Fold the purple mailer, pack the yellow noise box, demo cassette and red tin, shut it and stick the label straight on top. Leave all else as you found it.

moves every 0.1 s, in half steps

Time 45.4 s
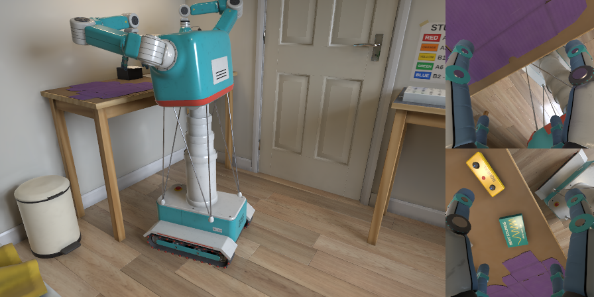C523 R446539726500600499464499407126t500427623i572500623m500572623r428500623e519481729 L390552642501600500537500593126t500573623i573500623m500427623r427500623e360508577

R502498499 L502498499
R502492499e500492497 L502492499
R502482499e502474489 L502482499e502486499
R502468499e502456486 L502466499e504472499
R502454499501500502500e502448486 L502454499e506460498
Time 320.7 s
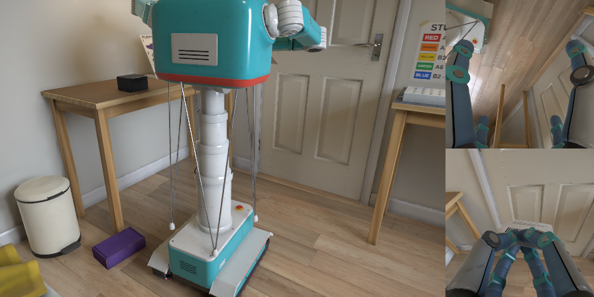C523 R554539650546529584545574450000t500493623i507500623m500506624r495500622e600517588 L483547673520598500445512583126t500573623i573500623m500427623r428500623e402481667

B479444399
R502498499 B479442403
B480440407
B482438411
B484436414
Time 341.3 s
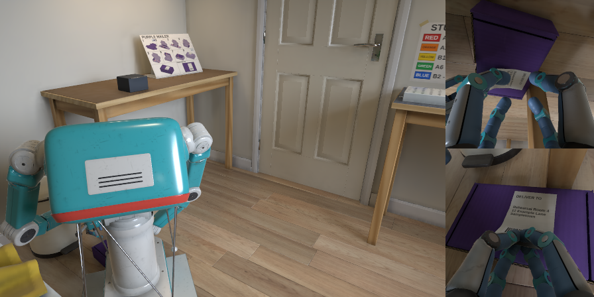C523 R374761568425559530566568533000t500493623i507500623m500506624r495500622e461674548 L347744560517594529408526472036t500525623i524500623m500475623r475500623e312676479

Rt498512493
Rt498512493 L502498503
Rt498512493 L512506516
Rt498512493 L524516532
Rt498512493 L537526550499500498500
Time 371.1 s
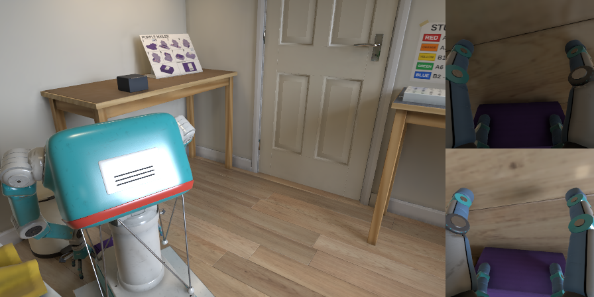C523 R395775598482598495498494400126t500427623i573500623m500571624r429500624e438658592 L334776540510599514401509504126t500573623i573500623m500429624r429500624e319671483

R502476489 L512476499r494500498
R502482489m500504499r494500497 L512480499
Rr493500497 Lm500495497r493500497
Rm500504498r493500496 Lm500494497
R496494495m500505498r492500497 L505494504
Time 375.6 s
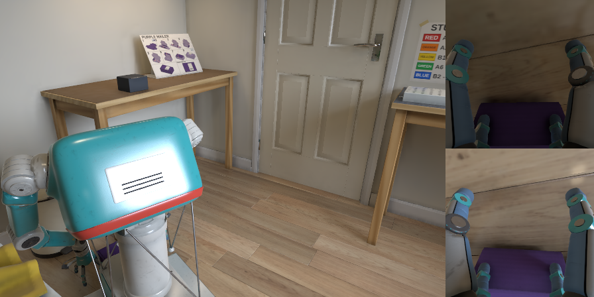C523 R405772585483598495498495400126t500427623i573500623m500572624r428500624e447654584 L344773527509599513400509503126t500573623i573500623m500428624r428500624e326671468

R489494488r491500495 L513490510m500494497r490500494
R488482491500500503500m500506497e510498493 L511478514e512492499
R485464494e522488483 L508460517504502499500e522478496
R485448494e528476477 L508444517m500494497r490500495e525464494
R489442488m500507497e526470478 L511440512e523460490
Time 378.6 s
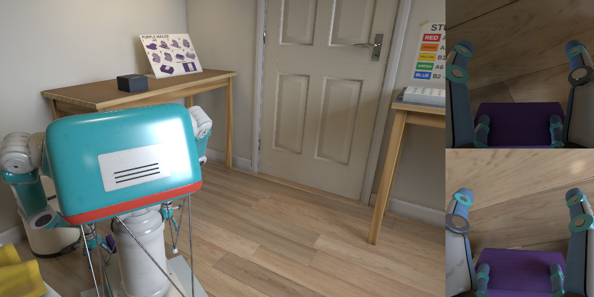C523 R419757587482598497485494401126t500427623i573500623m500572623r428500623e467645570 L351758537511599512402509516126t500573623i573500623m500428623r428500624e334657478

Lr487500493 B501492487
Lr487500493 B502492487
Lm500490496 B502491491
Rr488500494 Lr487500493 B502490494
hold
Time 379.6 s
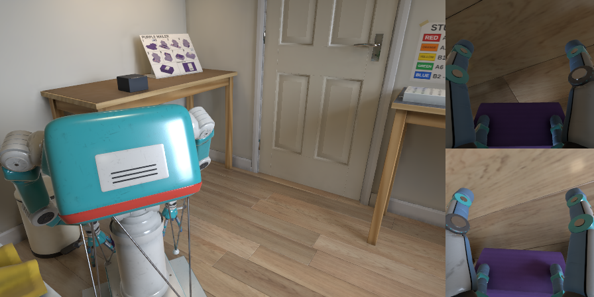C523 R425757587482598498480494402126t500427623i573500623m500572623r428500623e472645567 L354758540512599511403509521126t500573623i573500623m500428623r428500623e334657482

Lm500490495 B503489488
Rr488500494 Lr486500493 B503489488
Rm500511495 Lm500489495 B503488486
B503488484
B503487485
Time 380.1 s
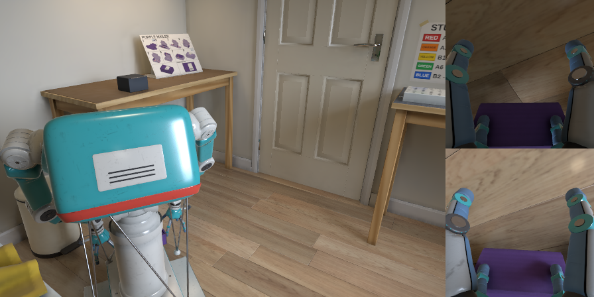C523 R431757587482598499475494403126t500427623i573500623m500573623r428500623e476645565 L358758544512599510404509526126t500573623i573500623m500428623r427500623e335657487

L516492508503502498500 B503486483
Rr487500494 B503485484
Lr488500493 B503485484
B502484485
L516490508 B502483486
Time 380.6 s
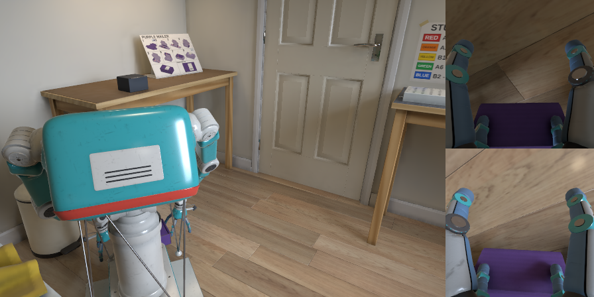C523 R438757587482598500469494405126t500427623i573500623m500573623r427500624e482645562 L362758548513599510406509532126t500573623i573500623m500426623r427500623e335657493

Lm500491495r488500494 B502483485
R486496491 L519492508 B502482488
L518492507 B502481491
Lr489500494 B502481492
B502480495
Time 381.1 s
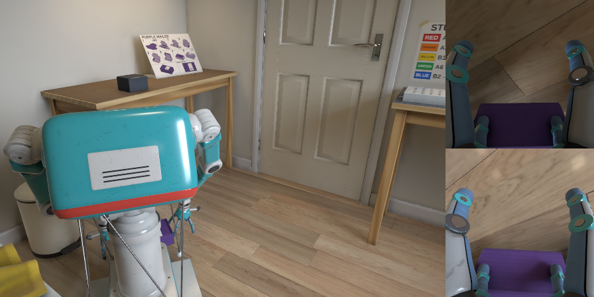C523 R443757586482598501465494406126t500427623i573500623m500573623r427500624e485645560 L365758551513599509407509536126t500573623i573500623m500426623r426500622e336657497

Rr488500493 Lm500492496r489500495
B501480499
B501480497
Rm500510495 Lm500492496r490500495 B502480494
B502480491
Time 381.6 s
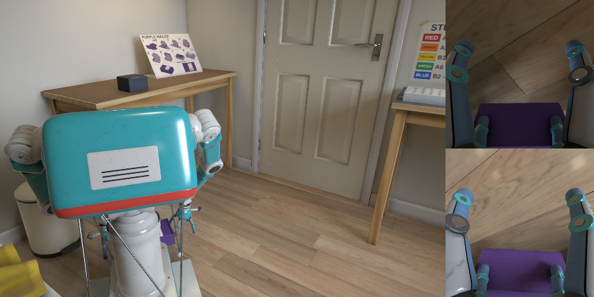C523 R444757586482598501464494407126t500427623i573500623m500573623r427500623e487645559 L366758552513599509408509537126t500573623i573500623m500427623r426500623e336657499

R484494492 Lm500492496 B501479491
B501479488
Rm500509495 B502479483
Lm500493497 B502478483
Rm500509496 Lr491500495 B502477487
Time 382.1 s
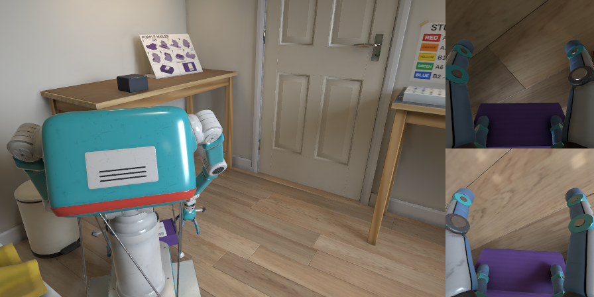C523 R450757585482598502459494409126t500427623i573500623m500573623r427500623e491645556 L370758555514599508410509542126t500573623i573500623m500427622r426500623e338657503

B502476486
B501476485
B501475485
B501475482
Rm500509495 B502474485
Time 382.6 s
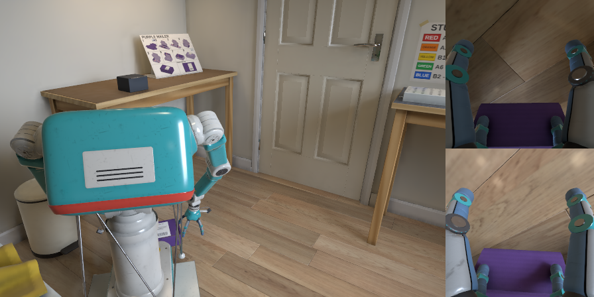C523 R456757584483598503454494411126t500427623i573500623m500573623r427500623e495645552 L375758559514599508412509547126t500573623i573500623m500427623r426500623e339657509

Lr492500496 B501473490
Lm500494497 B501472494
Rm500508496r488500495 B501472494
B500471495
Lm500494498 B500471498
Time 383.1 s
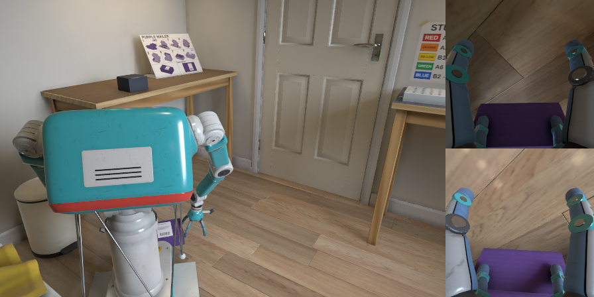C523 R459757584483598503451494413126t500427623i573500623m500573623r427500624e497645551 L377758561514599507414509550126t500573623i573500623m500426622r427500623e340657512

Lm500495498 B500471490
Lr492500497 B501471480
B501471466
R486498495r489500493 L522492506 B502469458
R484496495r489500492 B503468450
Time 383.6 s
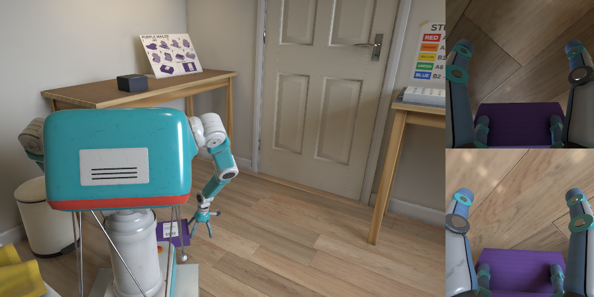C523 R471757580483598505442494419126t500427623i573500623m500573623r427500624e505645543 L387758566515599506420509559126t500573623i573500623m500427623r427500624e345657521

Lm500495498 B503465447
L518492501 B503462449
B503460450
B504457450
Rr489500495 B503454455
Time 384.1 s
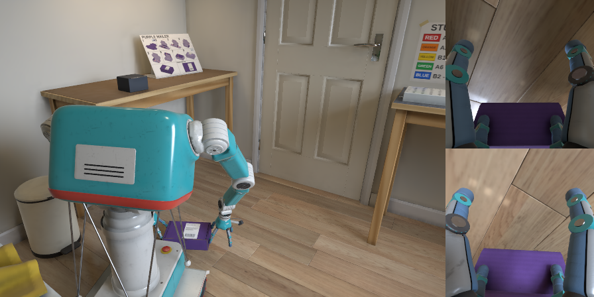C523 R498757566485598510422494438126t500427623i573500623m500573623r427500621e521645521 L414758576516599501439509579126t500573623i573500623m500427624r427500624e361657545

Rr489500496 Lr493500495 B502452462
Rm500507497 B502449472
Rr490500496 Lm500494497 B501447482
B500445494
R480494507 L514492495 B498443508
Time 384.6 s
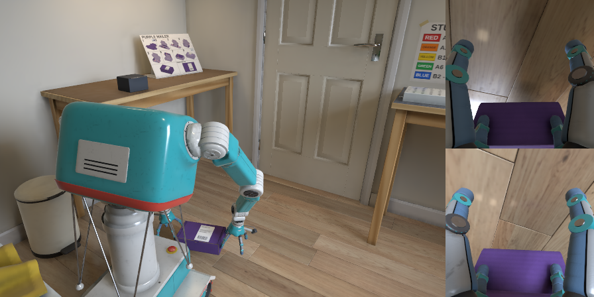C523 R512757556487598512413494452126t500427623i573500623m500573623r426500623e528645508 L431758579516599498453509588126t500573623i573500623m500427623r428500622e374657557

hold
Lr491500497
Rm500508496
R484496502r491500496
hold
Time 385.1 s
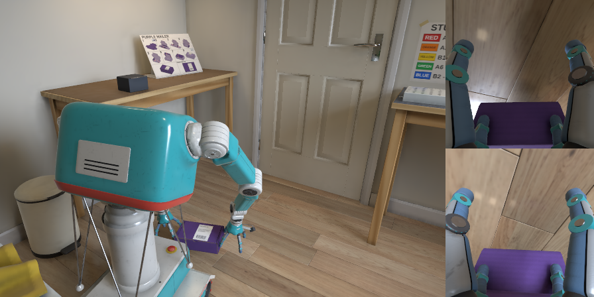C523 R511757557487598512414494450126t500427623i573500623m500573623r427500623e527645510 L429758579516599499451509587126t500573623i573500623m500427623r428500623e372657556

Lm500494497
hold
hold
Lm500494497r490500496
Rr491500495 B500500499
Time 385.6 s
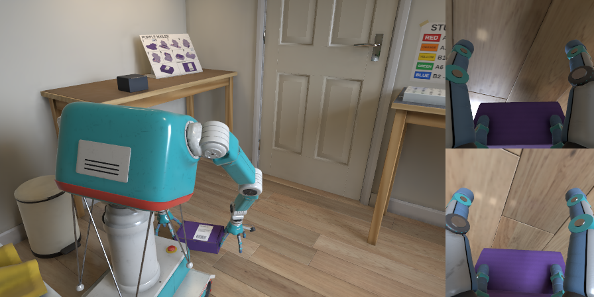C523 R510757558487598512414494449126t500427623i573500623m500573623r427500623e527645511 L428758580516599499450509586126t500573623i573500623m500427623r428500624e372657556

Lr490500495
R485494504r491500495 L519492496
R490496493502502503500 L525488494499504496500
R484494502
R482496506 L515492494r490500495
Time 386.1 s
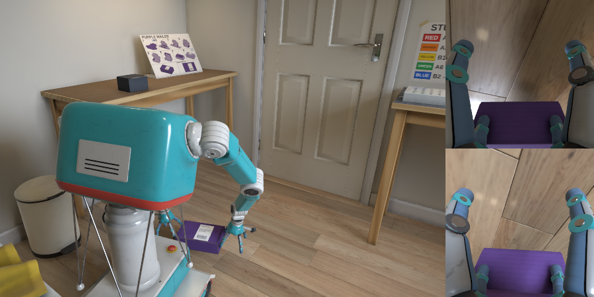C523 R511757558487598512414495450126t500427623i573500623m500573623r427500623e528645510 L429758580516599498451509587126t500573623i573500623m500428623r427500623e373656557

R480494510502498503500 L511492494502500496500
R480494510m500507497r492500497
hold
Rm500507497 L515492496499500496500
R482494506500498503500m500507497 L516492495
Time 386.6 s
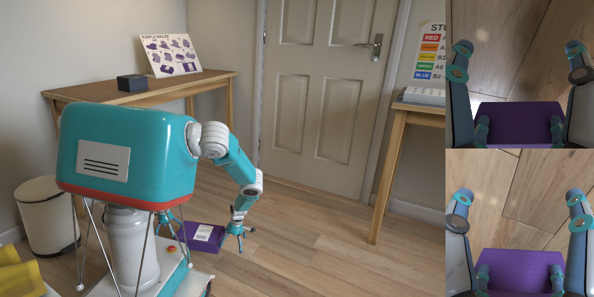C523 R511757558487598513414495450126t500427623i573500623m500573623r427500623e527645510 L428758580516599499450509586126t500573623i573500623m500428623r427500623e372657556

R478496507 L520492493r490500495
R475496506 L524492492
R473496508502498503500
R473494508 L525490494m500493498
hold
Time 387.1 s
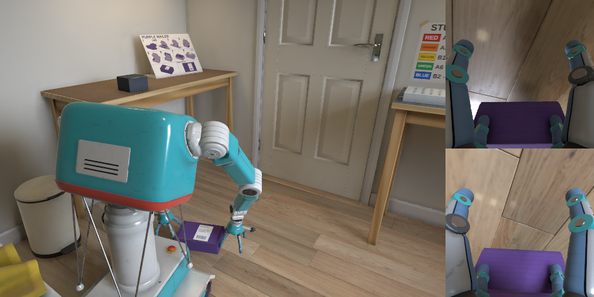C523 R510757558488599512414495449126t500427623i573500623m500573623r427500623e527645511 L428758580515599499450509586126t500573623i573500623m500428623r428500623e373657556

Rm500507496r493500496 Lm500493497r489500494
Lm500492496
Rr491500495
Rr489500495 Lm500490495
Rm500510496r488500495
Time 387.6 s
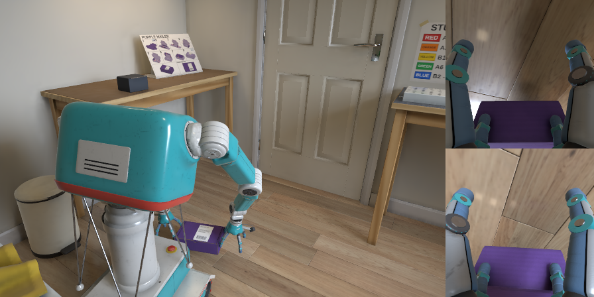C523 R510757558487598512414495449126t500427623i573500623m500571623r430500624e527645511 L429758580515599499450509586126t500573623i573500623m500429624r428500623e373657556

Lm500489495
Rm500510495r487500494 Lm500489495r488500495 B501499500
Rm500511495 Lm500489495
Rr486500493 Lm500488494 B502499499
B503499498
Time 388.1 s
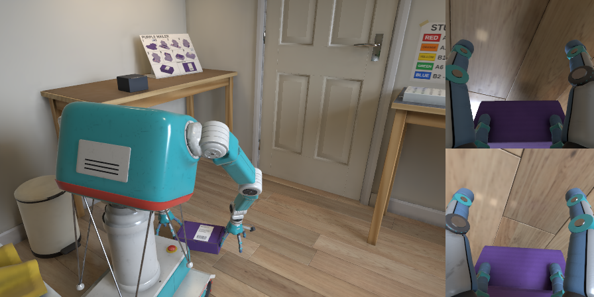C523 R511757559487599512414495449126t500427623i573500623m500571624r430500624e527645511 L429758580515599499450509586126t500573623i573500623m500429624r428500624e373657557

Rm500512495r485500493 L522490493 B504499497
Rm500512494r485500492 Lm500487493r487500493 B504499497
Rr484500492 B505499497
Rm500513494r483500492 Lm500486493 B506499497
Rm500513494r483500492 Lm500486493 B506498497
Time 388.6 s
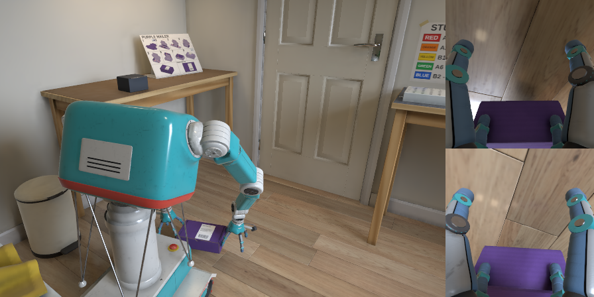C523 R513757560488599512413495451126t500427623i573500623m500571624r430500624e528645512 L432758583515599499452508587126t500573623i573500623m500429623r428500623e375657560

Rr482500491 B506498496
Rm500514493 Lm500485493 B507498496
Rr481500490 B508498496
Rm500514492 B508498496
Rm500515492r480500489 Lm500484492r486500493 B508497496
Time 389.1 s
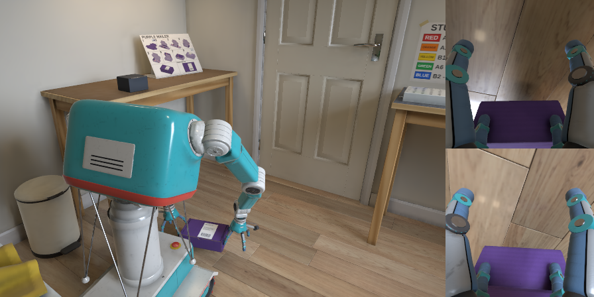C523 R516757562488599512412495452126t500427623i573500623m500571624r430500624e530645514 L435758587515599499454508588126t500573623i573500623m500429624r428500623e378657564

B509497495
Rm500515492r480500489 B509497495
Rm500516492r479500489 Lm500484492 B509496496
Rr479500488 B510496495
Rm500516492r479500488 Lm500483492 B510496495
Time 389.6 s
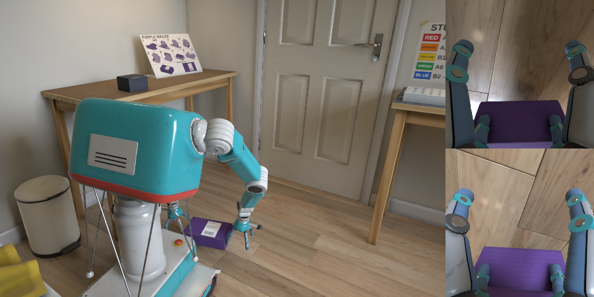C523 R520757564488599512411495455126t500427623i573500623m500572623r428500623e533645516 L440758591515599498456508589126t500573623i573500623m500429624r429500624e382657571

Rr480500488 Lr485500492 B510495497
Rm500516492 Lm500483491 B510495496
Lr484500492 B510495496
Lm500483490r484500492 B510494497
Lm500482490 B511494496
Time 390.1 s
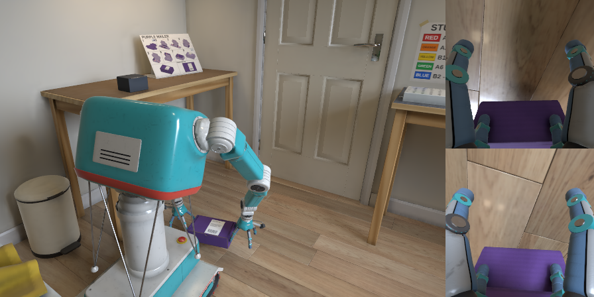C523 R525757567489599513409495458126t500427623i573500623m500573623r427500623e536645518 L445758596515599498459508591126t500573623i573500623m500429624r429500624e386657577

Rm500516491 Lm500482490 B511494497
Lm500482490r483500491 B510493500
Lm500482489 B510493499
Rr481500490 B510493498
Lm500481489 B509493499
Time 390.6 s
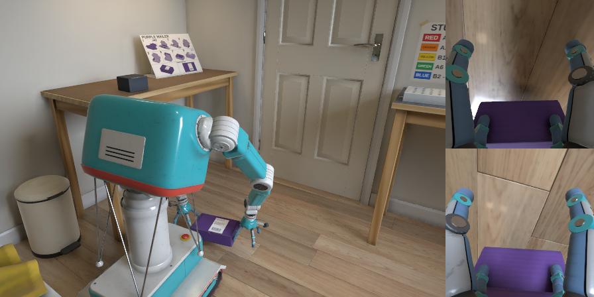C523 R529757570489599513408495460126t500427623i573500623m500573623r426500623e539645520 L451758601515599497461508592126t500573623i573500623m500428623r429500624e392657584

B509492499
Lr482500490 B509492498
B509492499
Rm500514492r484500490 B509491500
Lr481500490 B508491500
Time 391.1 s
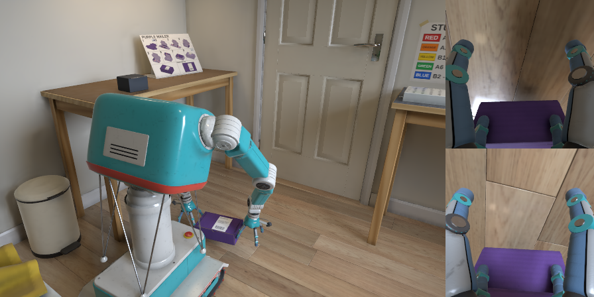C523 R534757572489599513407495463126t500427623i573500623m500573622r425500623e542645522 L456758605515599497464508593126t500573623i573500623m500427623r429500623e396657590

B507491501
Rm500514493r485500490 B507491500
R474496509 Lr481500489 B507491499
Rr485500491 Lm500482491r481500489 B507490499
Rm500513493r486500492 Lr481500489 B506490499
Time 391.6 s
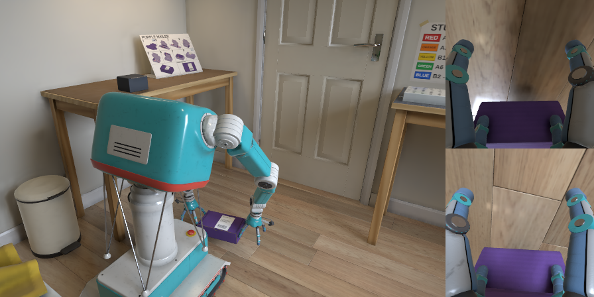C523 R537757574490599514407495464126t500427623i573500623m500574623r425500622e545645524 L459758609515599497465508593126t500573623i573500623m500427623r428500623e400657594

Lr481500489 B505490501
Rm500513493r486500493 B505490500
Rm500512494r487500494 B504490499
Lr481500489 B503490499
Rr488500493 B503490499
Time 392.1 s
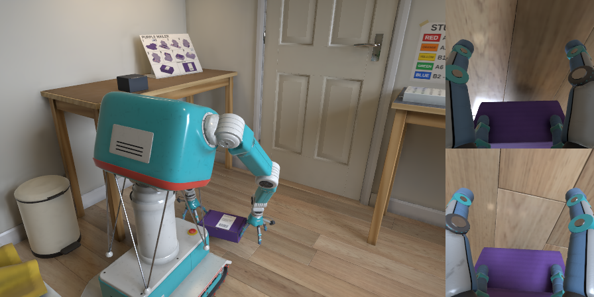C523 R538757575490599514407495465126t500427623i573500623m500573623r425500623e546645526 L461758611515599497466508594126t500573623i573500623m500427624r428500623e402657597

Rr488500493 B502490498
Lm500483490 B501489498
Rr489500494 Lm500484489 B501489498
Rm500512494
hold
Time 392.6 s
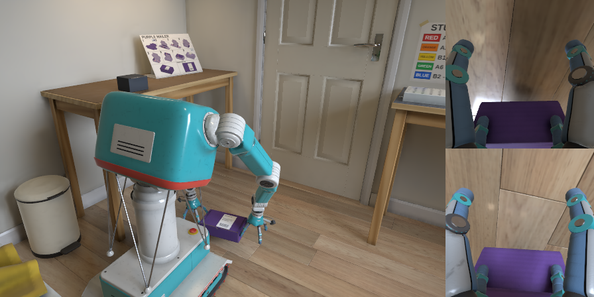C523 R539757576490599514407495465126t500427623i573500623m500574623r426500622e547645527 L461758612515599496466508594126t500573623i573500623m500427622r427500623e402657598

Rm500511494r489500494 Lr481500489 B500489498
B501489497
B502489497
Rr490500495 Lm500484492 B503489498
Rm500510495 B503489499
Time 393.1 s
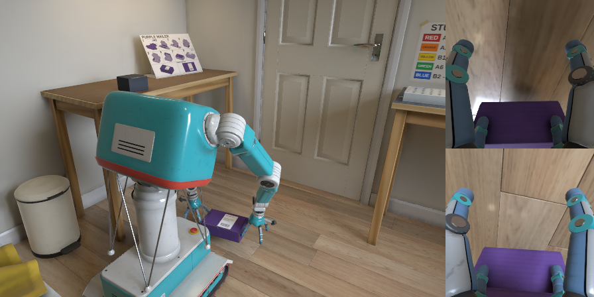C523 R540757576490599514406495466126t500427623i573500623m500574623r426500622e547645526 L463758612515599496467509594126t500573623i573500623m500426622r427500623e404657599

Lm500485493 B504489499
B505489498
Rm500509495r491500496 B506488498
B507488499
B507488499
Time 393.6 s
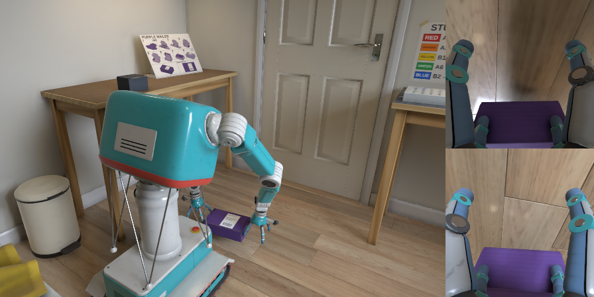C523 R543757577490598514405495468126t500427623i573500623m500574622r426500623e549645527 L467758615515599496469509595126t500573623i573500623m500427622r427500623e407657603

Rr492500496 Lm500485493 B508488500
Rm500509496 Lr482500490 B508487500
B509487501
Rm500509496r492500496 Lm500486492 B509487501
Rm500509496r492500496 B510486502
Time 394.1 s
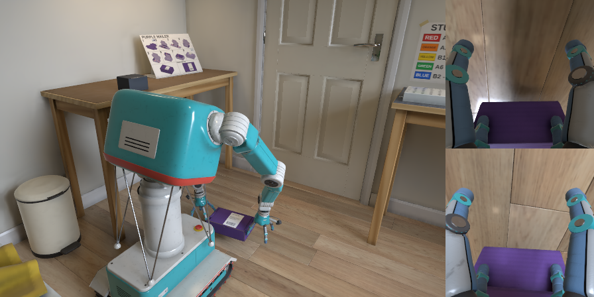C523 R547757578491598515405495471126t500427623i573500623m500573623r427500623e552645528 L472758618514599495472509596126t500573623i573500623m500426623r426500623e412657608

B510486502
B511486504
Lr484500490 B511485505
Lm500487493 B511485505
B510485507
